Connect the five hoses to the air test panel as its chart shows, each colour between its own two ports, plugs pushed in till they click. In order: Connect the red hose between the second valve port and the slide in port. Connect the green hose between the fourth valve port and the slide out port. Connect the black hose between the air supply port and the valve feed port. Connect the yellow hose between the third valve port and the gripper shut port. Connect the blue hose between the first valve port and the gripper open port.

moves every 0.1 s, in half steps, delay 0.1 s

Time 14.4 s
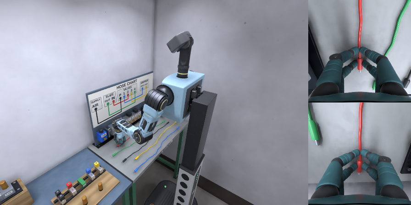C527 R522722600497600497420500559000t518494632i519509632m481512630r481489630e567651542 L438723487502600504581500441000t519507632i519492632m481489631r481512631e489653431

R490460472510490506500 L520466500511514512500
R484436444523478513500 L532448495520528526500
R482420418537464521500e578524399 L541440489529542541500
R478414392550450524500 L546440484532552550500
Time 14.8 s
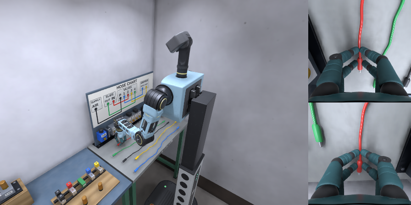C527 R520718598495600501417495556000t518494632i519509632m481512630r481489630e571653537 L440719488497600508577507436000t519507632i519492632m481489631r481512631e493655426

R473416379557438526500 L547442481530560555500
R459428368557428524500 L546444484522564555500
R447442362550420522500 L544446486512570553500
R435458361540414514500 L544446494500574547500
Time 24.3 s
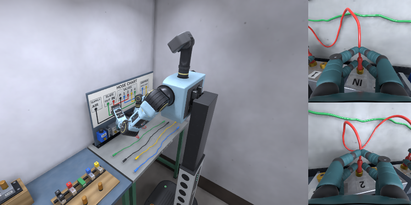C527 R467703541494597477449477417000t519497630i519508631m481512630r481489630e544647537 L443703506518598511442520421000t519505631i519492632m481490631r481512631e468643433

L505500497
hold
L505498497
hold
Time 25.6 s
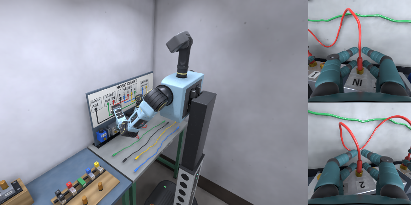C527 R467702540493597477449477417013t519485631i519514631m481516631r481484631e546648537 L443702506518598511442520421013t519515631i519486631m481484630r481517631e468644431

R561456509518526518500t500499500i500502500r500499500 L518456459513480522500i500498500m500499500r500501500
R584466510527542529500t500502500 L524464442522466534500e547534389
R599478513531556538500m500499500e665536452 L530474432527454541500
R604488516530566543500 L527486427532444542500
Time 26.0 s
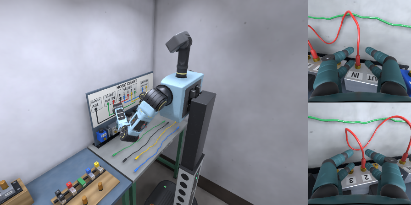C527 R474696542484598486442479421025t519479631i519520631m481521631r481479631e559652536 L444696501507598518447519417025t519521631i519480631m481479631r481521631e471647421

R603496522526574543500 L519494426535438539500
R601500529517580539500 L508500426535434531500
R600502535505584534500 L500502426535430521500
R599502540495586526500e596478403 L494502424530426508500
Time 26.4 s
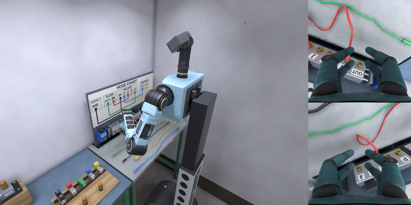C527 R490695546461592510422473444024t519480631i519520631m481520631r481480631e585655525 L447695490479592532471525408025t519521631i519480631m481480631r481520631e484650401

R598502544485588518500e565478404 L489502423526422496500
R599504548477588507500 L485506421517422484500
R597506550471588500500 L481508422511422475500
R596514555465586491500 L477516425505424466500
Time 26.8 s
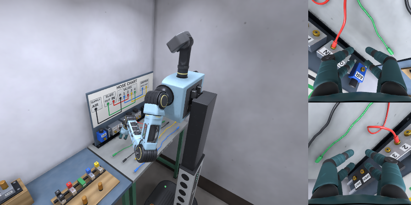C527 R504695553459588523409461486024t519480631i519520631m481520631r481480631e597651512 L445695478465587534509539408025t519521631i519480631m481480631r481520631e497650391

R594522557463584488500 L476524427502428461500
R589540558462578486500 L474540436499432457500
R579556554464572487500 L476554446499436457500
R564562547471558490500 L479560460498446464500
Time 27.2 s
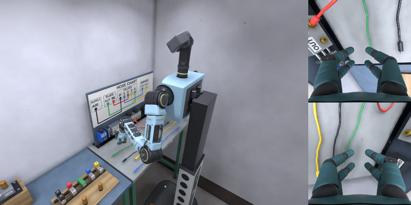C527 R519698562473594520412467534024t519480631i519520631m481520631r481480631e595651505 L442699467471593523550535421025t519521631i519480631m481480631r481520631e503651393

R549558536478544493500 L483556469498458472500
R531542522 L489540480
R517522511493514497500
L499508494499494496500
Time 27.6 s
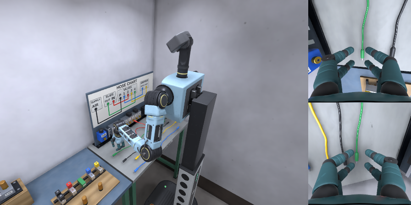C527 R527707568482598513423478560024t519480631i519520631m481520631r481480631e590653506 L439708461483597517574524437025t519521631i519480631m481480631r481520631e502653398

hold
L502500498
R502500500
R502504500498500498500 L500502500
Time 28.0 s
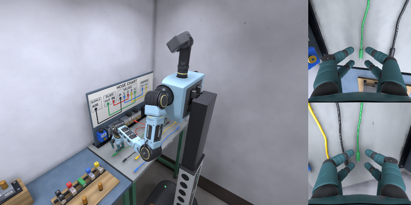C527 R528708568483598512425479563024t519480631i519520631m481520631r481480631e590653506 L438709460484597516576522439025t519521631i519480631m481480631r481520631e502653399

R499522504490500492500 L497520503492502490500
R496542509482500483500 L491542504485502479500
R492558512477502478500 L487558507479502472500
R492564510474502477500 L489564506479500470500
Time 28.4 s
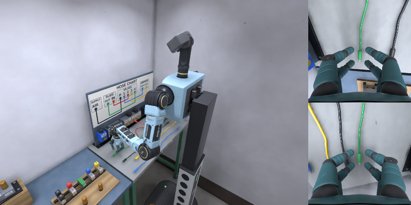C527 R528713569488599507424486564024t519480631i519520631m481520631r481480631e588654509 L438713460491599512576515437025t519521631i519480631m481480631r481520631e499653401

R495556507482502483500 L495556505485500477500
R498544500490500490500 L500544502
R502526498 L504526499
hold
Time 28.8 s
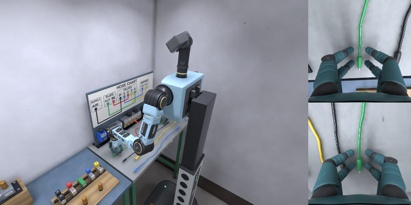C527 R527722570497600497424500565024t519480631i519520631m481520631r481480631e581656516 L437722462503600504577500437025t519520631i519480631m481480631r481520631e492654409

hold
hold
R500502500
hold
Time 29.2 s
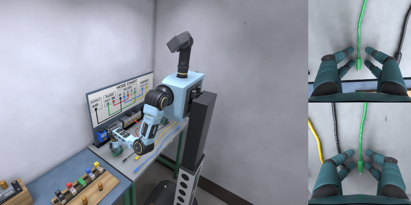C527 R527722570497600497424500565024t519480631i519520631m481520631r481480631e580656516 L437722461503600503577500437025t519520631i519480631m481480631r481520631e492654409

Rt500504500i500495500m500495500r500505500 Lt500496500i500504500m500504500r500496500
R498502502 L498502502
R497504503t500504500i500495500 L497502503t500496500i500504500
R497504503t500504500i500495500m500495500r500505500 Lt500496500i500504500m500504500r500496500
Rt500504500i500495500m500495500r500505500 L498502502t500496500i500504500m500504500r500496500
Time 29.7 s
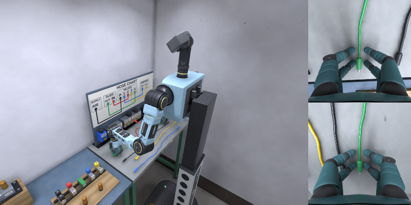C527 R527722570497600497424500565016t519484631i519516631m481516631r481483631e580656517 L437723461503600503577500437018t519517631i519483631m481483631r481518631e491654410

Rt500504500i500495500 Lt500496500i500504500
Rt500505500i500495500m500495500r500505500 Lt500496500i500504500m500504500r500496500
Rt500504500i500495500m500501500r500499500 Lt500496500i500504500m500504500r500496500
Rt500505500i500495500m500501500r500499500 Lt500496500i500504500r500499500
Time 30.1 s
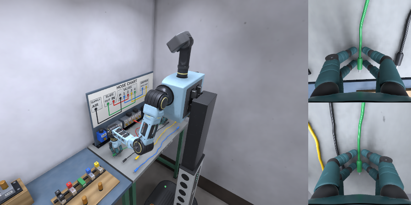C527 R526722570498600497424500565006t519489631i519511631m481513631r481485631e580656517 L436723462503600503577500437008t519512631i519487631m481487631r481515631e491654410

Rt500505500i500495500 Lt500496500i500504500m500499500r500501500
Rt500505500i500494500 Lt500495500i500504500
Rt500506499i500493499 Lt500495500i500505500
Rt500503499i500496499m500499500r500501500 Lt500494500
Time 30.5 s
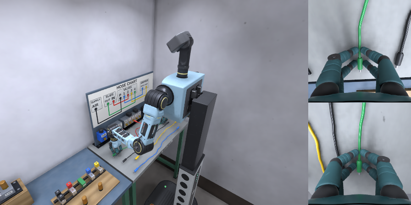C527 R526722570498600497424500565001t519491632i519508632m481513631r481485631e580656517 L436722462503600503577500437002t519509631i519490631m481487631r481515631e491654410

Rt500511495i500484492m500487495r500513495 Lt500493499i500507499
Rt500519490i500473484m500475488r500525488 Lt500496498i500504498m500501500r500499500
Rt500524486i500466477m500469482r500531483 Lt500488494i500517492m500514495r500487495
Rr500530483 Lt500481489i500528484m500525488r500475488
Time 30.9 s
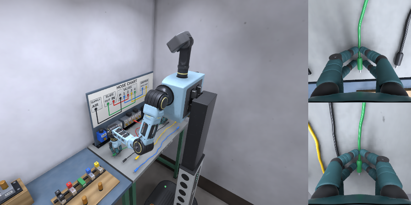C527 R526722570497600497424500565000t519491632i519508633m481512631r481487631e580656517 L436722462503600503577500436000t519507633i519490633m481486631r481515631e491654410

Lt500476486i500534478m500530483r500469483
Lm500529483r500470483
hold
hold
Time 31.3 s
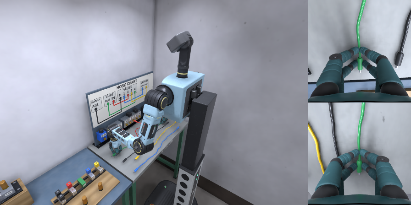C527 R526722570497600497424500565000t519492632i519507632m481511631r481488630e580656517 L436723462503600504577500437000t519507632i519492632m481490630r481513630e491654410

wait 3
R502500498 L502500500500500502500
R496482491505494503500 L507482505504506507500
R490458484512484508500 L514462509507514515500
R482438475528468516500 L521444512513528530500
R478426472542452524500 L527436510518540545500
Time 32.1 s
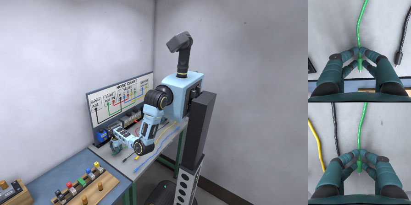C527 R525719569495600500421496561000t519492632i519507632m481511631r481488630e581656516 L437719463498600506574505433000t519506632i519492632m481490630r481513630e492654408

R471426471551440528500 L527434510518552555500
R467428472553432527500e585472467 L527434512517560558500e548476412
R461436470552426521500 L528436516510566557500e533472417
R456444467549420516500 L527440523503570553500
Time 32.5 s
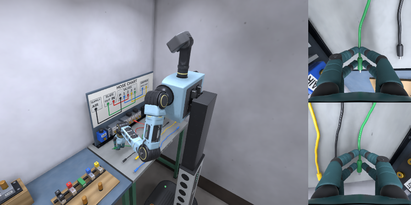C527 R521708566478595522409472530000t519493632i519507632m481511631r481488630e593653509 L440709465474595518549529418000t519505632i519492632m481490630r481513630e500652396

R451454462542416505500 L531448530495574544500
R445464457534412497500 L535456537488578531500
R443476453521412485500 L537468545481580516500
R440486452509412476500 L536480552473580500500
